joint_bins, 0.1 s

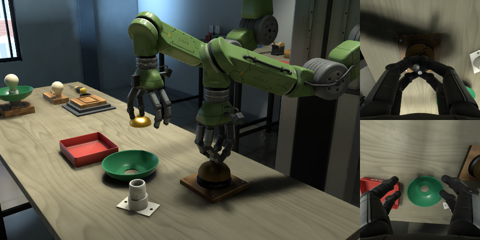R joints 9 -14 68 60 116 153 16, 488 -265 139, 0 0 -100, 0 100 0, 89, tips 18 -52 146, 18 53 147, -18 53 147, -18 -53 147. L joints -30 1 45 64 125 142 -38, 471 -30 89, 0 0 -100, 97 -23 0, 0, tips 19 5 146, 18 -5 146, -18 -7 146, -18 4 146. Torso joints 763. Base. Camera 1129 482 480, -68 -65 -33, -69 72 0

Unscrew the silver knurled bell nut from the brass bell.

128 128 128 128 128 128 128 180 128 128 128 128 128 128 128 128 128 128 128 128 128 131 121 134 124 133 167 0 128 128 128 128 128 128 128 128 128 128 128 128 128 128 128 128
